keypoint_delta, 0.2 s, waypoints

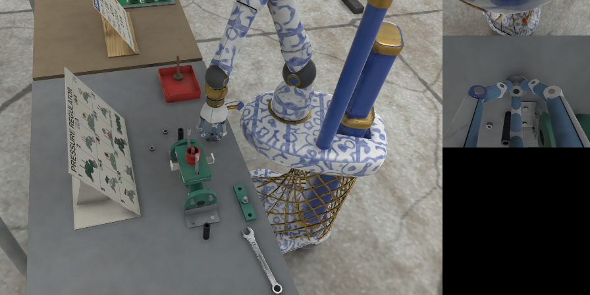R 38 1018 941, 0 100 -1, -24 -1 -97, 19, tips 0 -16 146, 14 8 146, -17 10 146. Base. Camera 1063, 5 76 65, 100 -7 0

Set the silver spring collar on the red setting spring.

R499458497494500487502501515t500507497i492495496m507495497 B500500500
